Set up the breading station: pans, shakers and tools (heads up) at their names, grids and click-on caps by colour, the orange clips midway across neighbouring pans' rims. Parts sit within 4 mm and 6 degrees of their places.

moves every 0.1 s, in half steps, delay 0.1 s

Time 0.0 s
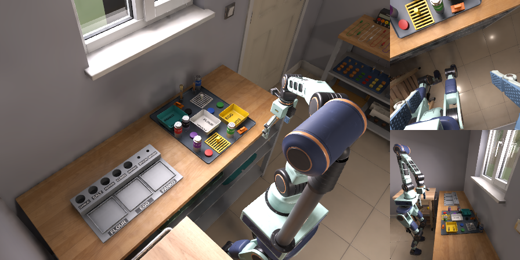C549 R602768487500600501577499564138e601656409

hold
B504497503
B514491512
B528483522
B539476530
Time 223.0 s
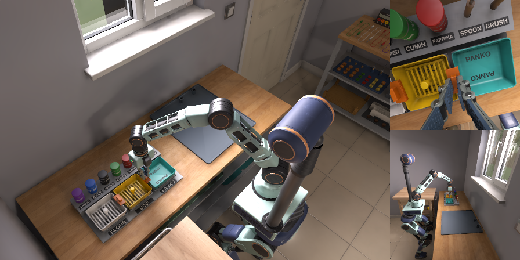C549 R451815451499600499570501571011e531706449

R497514500
R497518500
R500518500
R500518500
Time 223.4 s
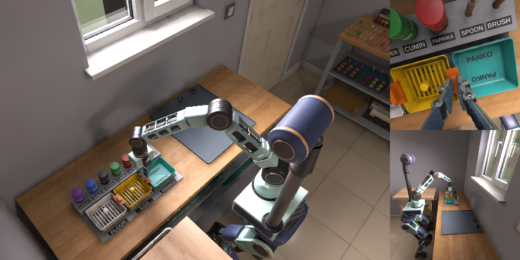C549 R451817451500600499570501571011e530707449

R500516500
R500510500
R500504500500500500513
hold
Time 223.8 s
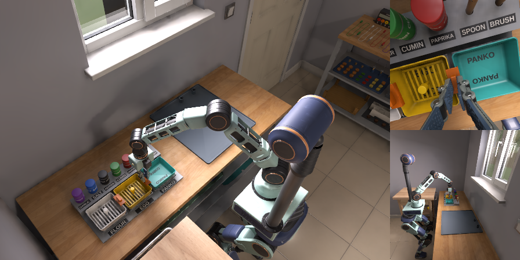C549 R451820451499600499570501571011e529708449

hold
hold
hold
hold
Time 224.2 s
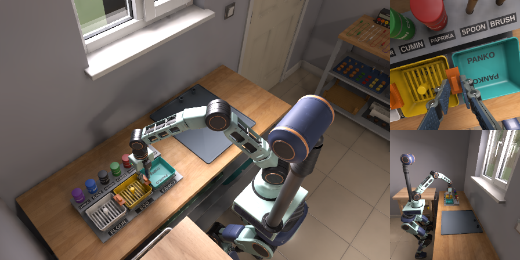C549 R451820451500600499570501571024e529708449

R500486500
R500468500
R500442500
R500424500500500500540
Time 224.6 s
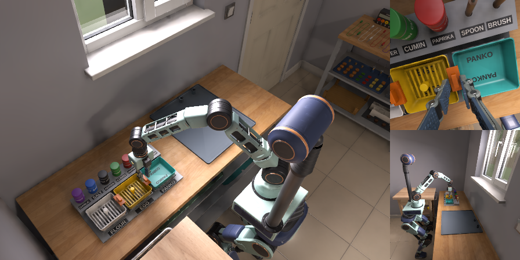C549 R451815451500600499570501571024e530707449

R503412500502500499540
R500402500502500499540
R500408500500500500540
R500420500499500498540
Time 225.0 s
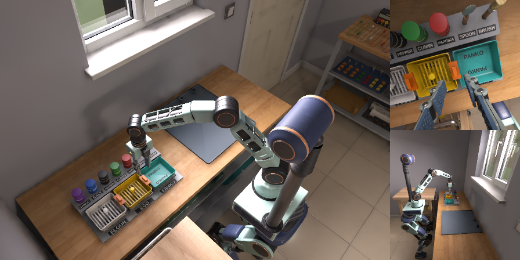C549 R450796451499600500570501571048e535702447

R500440500499500498540
R500462500500500500540
R500482500500500500540
R500494500500500500540
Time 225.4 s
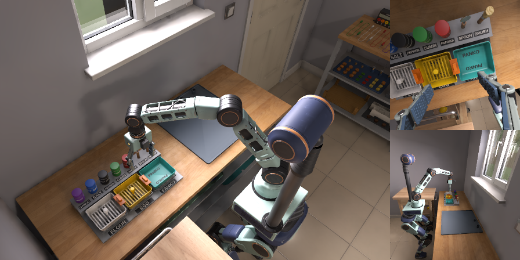C549 R451784451499600500570501571105e538699446

hold
hold
hold
hold
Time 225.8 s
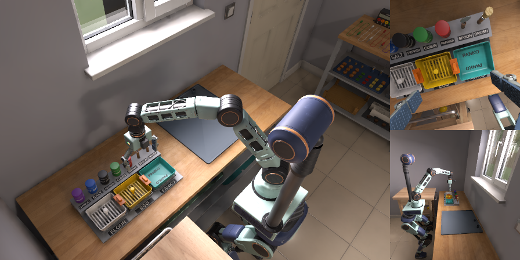C549 R451784451499600500570501571137e538699446

hold
hold
hold
hold
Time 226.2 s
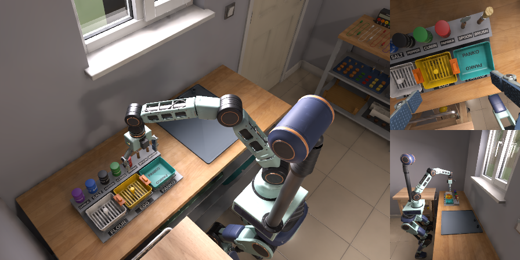C549 R451784451499600500570501571137e538699446

hold
hold
hold
hold
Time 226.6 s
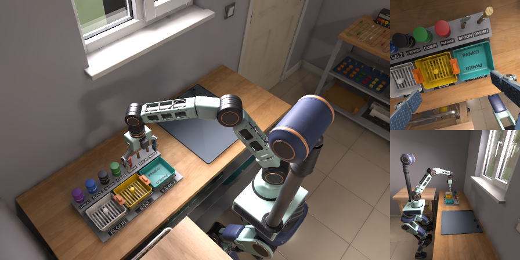C549 R451784451499600500570501571137e538699446

done
